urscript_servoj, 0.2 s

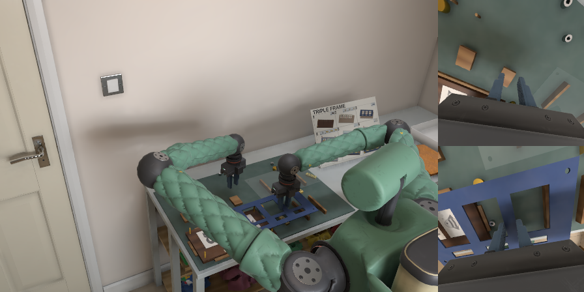R joints 94 42 -98 129 -92 84 -93, 575 -88 78, 0 0 -100, -2 -100 0, 23. L joints 107 27 -114 98 103 -72 81, 791 35 86, 0 0 -100, 26 -97 0, 29. Torso joints 500. Base. Camera -443 774 1188, 75 -40 -53, -47 -88 1
servoj([1.6383, 0.7383, -1.7047, 2.2471, -1.6026, 1.4730, -1.6176]) # right
rq_move(201) # right
servoj([1.8594, 0.4704, -1.9896, 1.7061, 1.7933, -1.2580, 1.4062]) # left
rq_move(189) # left
set_torso([0.500])
set_base([0.000, 0.000, 0.0000])

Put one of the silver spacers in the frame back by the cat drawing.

servoj([1.6273, 0.6170, -1.6977, 2.1988, -1.6043, 1.4657, -1.5452]) # right
rq_move(224) # right
servoj([1.8316, 0.4100, -1.9878, 1.5576, 1.8087, -1.2682, 1.3922]) # left
set_base([0.000, 0.000, 0.0001])
